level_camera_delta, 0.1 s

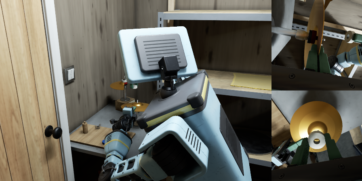R -18 479 1453, 0 100 1, 61 -1 79, 34. L -20 596 1367, 31 -7 95, -3 -100 -7, 1. Base. Camera 726, -1 33 94, 100 2 0

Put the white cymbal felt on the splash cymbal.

R500500500500500500466 L500503499501500500499 B500500500
